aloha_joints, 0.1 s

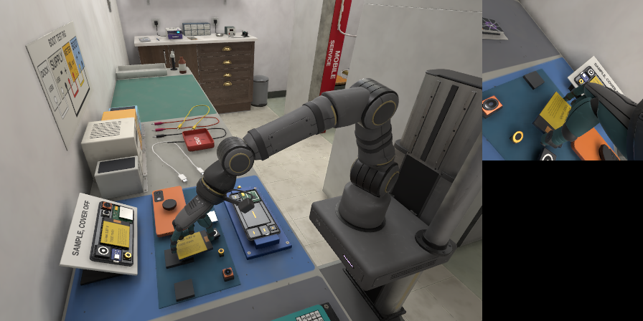R joints -21 21 -19 90 14 34 -11, 588 65 38, 0 0 -100, 99 12 0, 47, tips 13 -1 104, 12 80 105, 6 37 56. Torso joints 404. Base. Camera 616 469 503, -27 -80 -54, -95 32 1
[-0.363, 0.366, -0.335, 1.566, 0.249, 0.587, -0.190, 0.58, 0.013, -0.001, 0.104, 0.012, 0.080, 0.105, 0.006, 0.037, 0.056, 0.404, 0.000, 0.000, 0.000]

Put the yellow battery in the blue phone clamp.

[-0.191, 0.278, -0.199, 1.654, 0.430, 0.630, -0.595, 0.40, 0.013, 0.009, 0.106, 0.013, 0.069, 0.107, 0.006, 0.037, 0.055, 0.404, 0.000, 0.000, 0.001]
